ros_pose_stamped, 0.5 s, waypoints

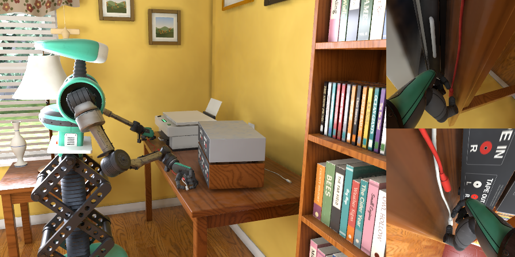R 480 -272 762, -16 -76 -63, 98 -20 -1, 10, tips 17 29 106, 18 65 108, 6 43 74, -10 40 66, -21 39 60. L 476 701 763, 3 76 -65, -100 3 -2, 10, tips 17 -29 106, 18 -64 107, 6 -43 74, -10 -40 66, -21 -39 60. Base. Camera 48 -1669 1380, 30 93 -22, 95 -31 0
right_pose: {position: {x: 0.4795, y: -0.2725, z: 0.7623}, orientation: {x: 0.698, y: 0.573, z: -0.333, w: 0.270}}
right_gripper: {position: 0.0100}
right_thumb: {thumb_x: 0.0171, thumb_y: 0.0292, thumb_z: 0.1060}
right_index: {index_x: 0.0176, index_y: 0.0649, index_z: 0.1078}
right_middle: {middle_x: 0.0062, middle_y: 0.0434, middle_z: 0.0742}
right_ring: {ring_x: -0.0096, ring_y: 0.0402, ring_z: 0.0659}
right_little: {little_x: -0.0210, little_y: 0.0391, little_z: 0.0596}
left_pose: {position: {x: 0.4762, y: 0.7014, z: 0.7634}, orientation: {x: -0.636, y: 0.649, z: 0.285, w: 0.306}}
left_gripper: {position: 0.0096}
left_thumb: {thumb_x: 0.0175, thumb_y: -0.0293, thumb_z: 0.1063}
left_index: {index_x: 0.0178, index_y: -0.0644, index_z: 0.1073}
left_middle: {middle_x: 0.0061, middle_y: -0.0433, middle_z: 0.0743}
left_ring: {ring_x: -0.0096, ring_y: -0.0401, ring_z: 0.0659}
left_little: {little_x: -0.0211, little_y: -0.0391, little_z: 0.0596}
base: {forward: 0.0000, left: 0.0000, turn_left: 0.000}

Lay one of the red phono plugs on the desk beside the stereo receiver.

right_pose: {position: {x: 0.4790, y: -0.2724, z: 0.7585}, orientation: {x: 0.697, y: 0.575, z: -0.334, w: 0.268}}
right_gripper: {position: 0.0062}
right_thumb: {thumb_x: 0.0180, thumb_y: 0.0322, thumb_z: 0.1064}
right_index: {index_x: 0.0180, index_y: 0.0610, index_z: 0.1076}
right_ring: {ring_x: -0.0096, ring_y: 0.0395, ring_z: 0.0660}
right_little: {little_x: -0.0207, little_y: 0.0391, little_z: 0.0597}
left_pose: {position: {x: 0.4768, y: 0.7013, z: 0.7593}, orientation: {x: -0.634, y: 0.650, z: 0.285, w: 0.307}}
left_gripper: {position: 0.0068}
left_thumb: {thumb_x: 0.0183, thumb_y: -0.0318, thumb_z: 0.1067}
left_index: {index_x: 0.0181, index_y: -0.0610, index_z: 0.1080}
left_middle: {middle_x: 0.0060, middle_y: -0.0441, middle_z: 0.0741}
left_little: {little_x: -0.0208, little_y: -0.0391, little_z: 0.0597}
